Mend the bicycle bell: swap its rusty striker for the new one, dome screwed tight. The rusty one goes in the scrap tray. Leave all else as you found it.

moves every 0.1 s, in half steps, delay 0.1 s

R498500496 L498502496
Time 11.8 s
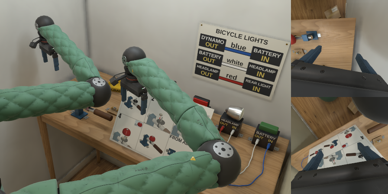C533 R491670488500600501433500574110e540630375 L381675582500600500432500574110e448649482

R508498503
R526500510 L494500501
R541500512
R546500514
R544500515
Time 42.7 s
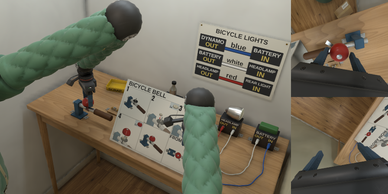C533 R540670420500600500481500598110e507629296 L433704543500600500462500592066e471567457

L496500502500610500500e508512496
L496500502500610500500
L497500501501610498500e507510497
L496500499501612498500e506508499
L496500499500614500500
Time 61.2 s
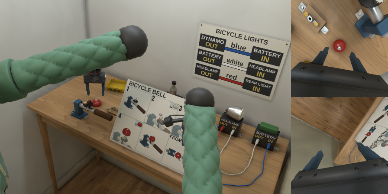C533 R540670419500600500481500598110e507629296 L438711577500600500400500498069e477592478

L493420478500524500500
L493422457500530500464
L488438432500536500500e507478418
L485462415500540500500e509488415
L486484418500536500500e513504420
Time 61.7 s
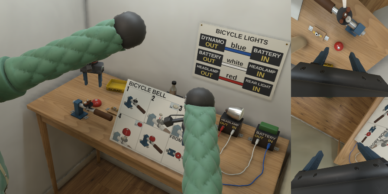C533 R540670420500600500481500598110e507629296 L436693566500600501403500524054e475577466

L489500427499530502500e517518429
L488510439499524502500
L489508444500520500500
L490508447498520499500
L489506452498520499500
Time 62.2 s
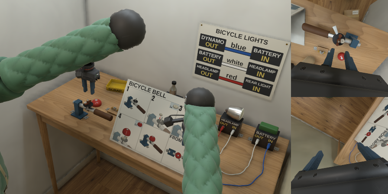C533 R540670420500600500481500598110e507629296 L434693548500600501412500547033e474571451

L490504469500512500500
hold
hold
hold
hold
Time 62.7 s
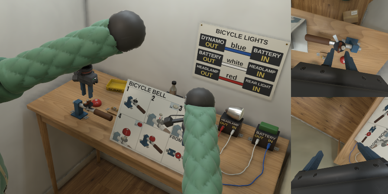C533 R540670419500600500481500598110e507629296 L433694543500600501416500554033e474571446

hold
L496500502
L495502504
hold
hold
hold
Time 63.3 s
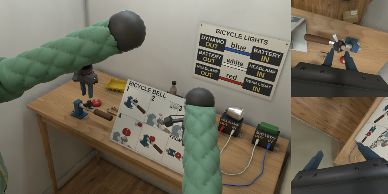C533 R540670419500600500481500598110e507629296 L433694543500600501416500554033e474571447

L496510502500500500496
L497522501
L497524501e519544493
L496518502
L496514502
L494516501
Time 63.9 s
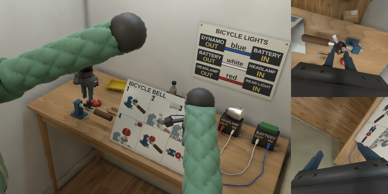C533 R540670420500600500481500598110e507629296 L433698543500600501416500554029e475573449

L494520501
L497522501
L497518501
L494510501
L494504501
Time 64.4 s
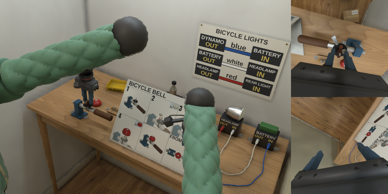C533 R540670420500600500481500598110e507629296 L433703543500600501416500554029e476576450

hold
L496500502498500499472
hold
L496500502500500500500
hold
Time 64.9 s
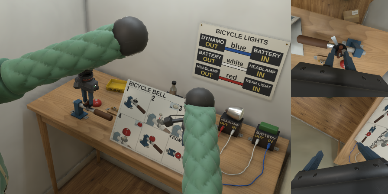C533 R540670419500600500481500598110e507629296 L433704543500600500416500554019e476576451

hold
hold
hold
hold
L494484501
L494468501
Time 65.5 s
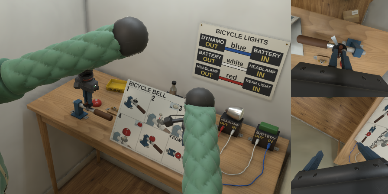C533 R540670420500600500481500598110e507629296 L433703543500600500416500554013e476577451

L496452499
L498450503500504500500e501500467
L504462519500516500500
L510478536500528500500
L508492534500528500500
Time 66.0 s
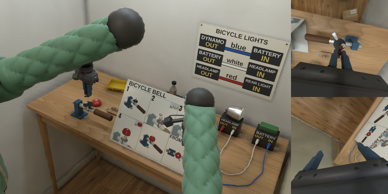C533 R540670419500600500481500598110e507629296 L434693546500600500420500560013e473570448

L509496530500522500500
L512496539500532500500
L518496558500552500500e511530537
L527502586501576498500e508530563
L536510604501594498500e507536579
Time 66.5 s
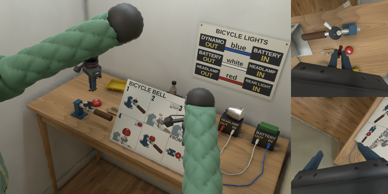C533 R540670419500600500481500598110e507629296 L439692557500600500446500584013e472568456

L539518613500604500500e506544588
L541520615501606498500e503548592
L541520615501606498500e498552595
L542522613501604498500e497558597
L543530611503600499500e496568599
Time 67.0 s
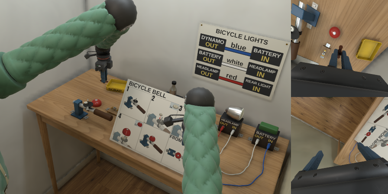C533 R540670420500600500481500598110e507629296 L450697587500600499537501593013e467568481

L540536609504592498500e497580597
L537542600502582497500e499590591
L532544589501570498500e501598585
L522534563503548499500
L515524542503530499500
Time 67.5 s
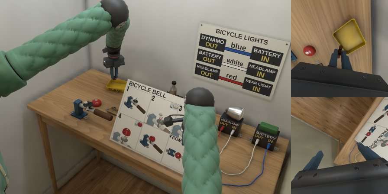C533 R540670420500600500481500598110e507629295 L460708614499600499590501543013e459576506

L514520536501528498500
L514522541501530498500
L506516531501520498500
L502506511
hold
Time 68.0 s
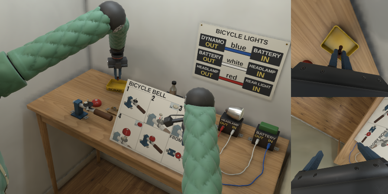C533 R540670420500600500481500598110e507629295 L464713623500600500598500522013e456583516

hold
L492518497500500500500
L489540498
L490540500
L493524500
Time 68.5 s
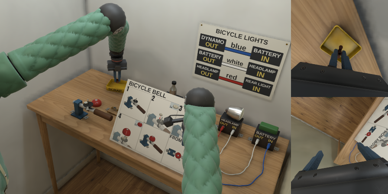C533 R540670419500600500481500598110e507629295 L463718622500600500598500522013e456585517

L494518498
L492522497
L492524497
L494522498
L497514501
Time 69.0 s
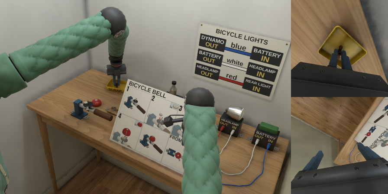C533 R540670420500600500481500598110e507629295 L462726622500600500598500522013e457590520

L499504502500500500513
L498498499
hold
hold
hold
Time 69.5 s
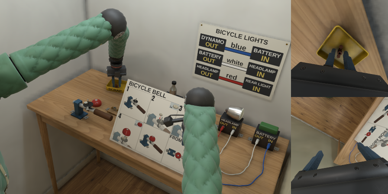C533 R540670420500600500481500598110e507629295 L462726621500600500598500522026e457591520

hold
L497456501e516528491
L497416498
L498408492501498498500
L497432479501492498500
L500454450498482496500
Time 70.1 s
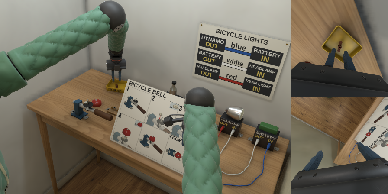C533 R540670420500600500481500598110e507629295 L462714621500600500597500523026e456582516

L502468422496472495500
L504482401494464494500
L503492391493460496500
L503502389493460496500e546522432
L503512389493460496508e544526435
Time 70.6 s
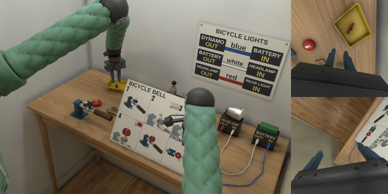C533 R540670420500600500481500598110e507629295 L463707600505600497588497548026e459570500

L503522389492460494500e545532437
L504528391492460497500e550542437
L503526410494466498500
L502522426494474498500
L499518448496482499500
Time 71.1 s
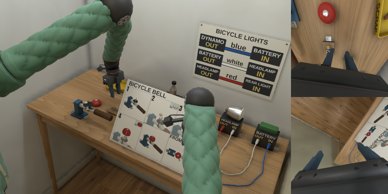C533 R540670420500600500481500598110e507629296 L465712572510599494566498575034e463565485

L499514463497486498500
L498510467497488498500
L497508469498490499500
L499506480500494500500
L498502492
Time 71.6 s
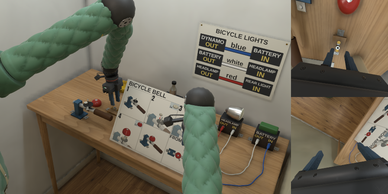C533 R540670420500600500481500598110e507629296 L466716561512599493555500584034e465565480

hold
hold
L492510502498500499494
L489518502
L491520503500498500500
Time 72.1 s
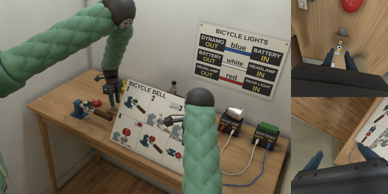C533 R540670420500600500481500598110e507629296 L465717560512599493554500584034e466566480

L493514503
L494512501
L496512499
L496514499
L496512499e538570483
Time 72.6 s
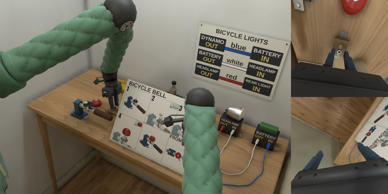C533 R540670420500600500481500598110e507629296 L464722560512599492553500585028e466569483

L497510501e545578473
L498508499e545578470
Le533560479
hold
hold
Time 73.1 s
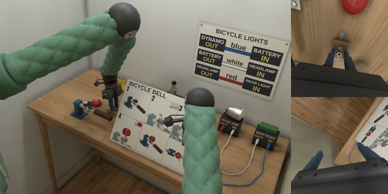C533 R540670420500600500481500598110e507629296 L465725560511599493553500585028e470574480

L494500501500500500472
hold
hold
hold
hold
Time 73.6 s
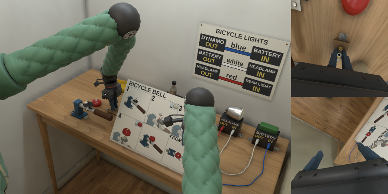C533 R540670420500600500481500598110e507629296 L464725560511599492553500585014e470574480

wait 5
L497498498
hold
hold
L498474499
L498454499
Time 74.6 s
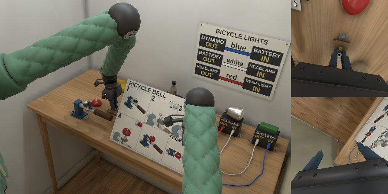C533 R540670420500600500481500598110e507629296 L464725560511599493553500585013e470574480

L497456498498498499500
L494472498498494499500
L493480500500490500500
L494478498499488502500
L492464497499482502500
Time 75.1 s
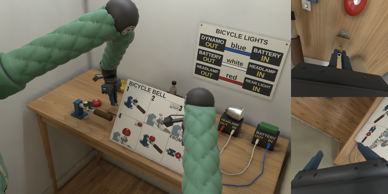C533 R540670419500600500481500598110e507629296 L464716560512599492550501587013e468569476

L489450495497474501500
L487444494496472502500
L487446494496472502500
L486450495498472503500
L485454494498470503500
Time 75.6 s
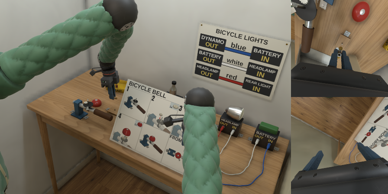C533 R540670420500600500481500598110e507629296 L462704559512599492530504595013e467563469

L476452489498460503500e519520462
L465450484498448503500e519518455
L449454475502432504500e523526441
L436464466504420505500e529536433
L436480466504426505500
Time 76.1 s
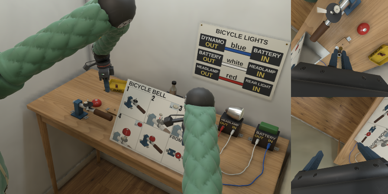C533 R540670420500600500481500598110e507629296 L455692555511599496487505599013e466558459

L443494471503436502500
L453502480504450501500
L458504484504458501500
L451506479503452499500e527544467
L446510476504446498500e525542466
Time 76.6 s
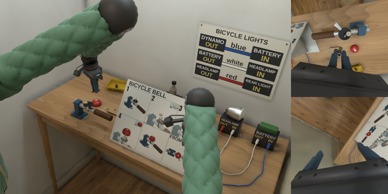C533 R540670419500600500481500598110e507629296 L442690548509599506437501578013e468560448

L454520479506456499500e528548473
L470528487503474499500e531554482
L486522495501488498500
hold
L496502502500500500500
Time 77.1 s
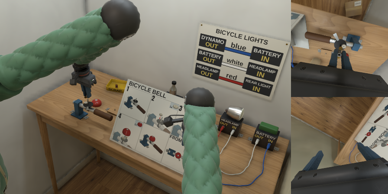C533 R540670419500600500481500598110e507629296 L433694543508599511416500554013e470563447

hold
hold
L493502500
L491506499
L493510500
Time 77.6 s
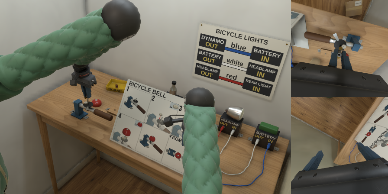C533 R540670419500600500481500598110e507629296 L433695543507599512416500554013e470563447

L496512499
L497512501
L494510501
L493508503
L493508503
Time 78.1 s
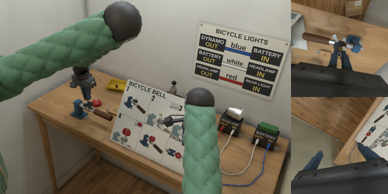C533 R540670420500600500481500598110e507629296 L433697543507599512416500554013e471565448

L497506501
L498502499
L497500501
hold
L494502501
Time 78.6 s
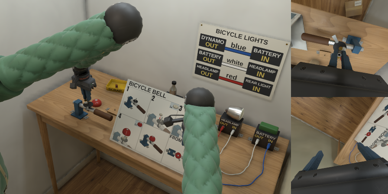C533 R540670420500600500481500598110e507629296 L433698543507599512416500554013e472566448

L494502498
L496502499
hold
hold
L494498501
L496494502
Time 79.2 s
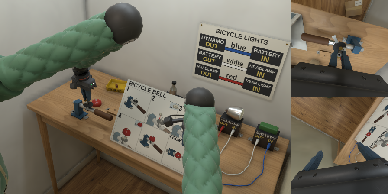C533 R540670420500600500481500598110e507629296 L433699543507599512416500554013e472566448

L495496504
L495502504
L496504499
L498502496
L495502497
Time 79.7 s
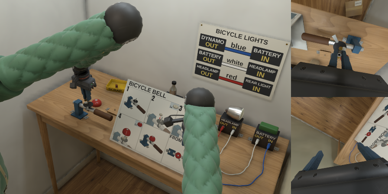C533 R540670419500600500481500598110e507629296 L433698543507599511416500554013e471566449

L493502500
L494502501
L499504502
L499504502
L496504502
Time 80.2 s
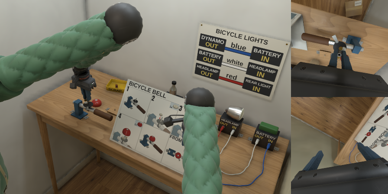C533 R540670419500600500481500598110e507629296 L433698543507599512415500553013e472566448

hold
L494504501
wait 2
L494500501
L494498501
hold
L493502503
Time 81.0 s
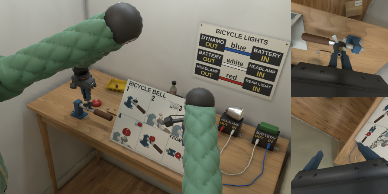C533 R540670420500600500481500598110e507629296 L433698543507599511416500554013e472566448

L497502501
L498502499
L497502501
L496502502
L494502501
L494504498
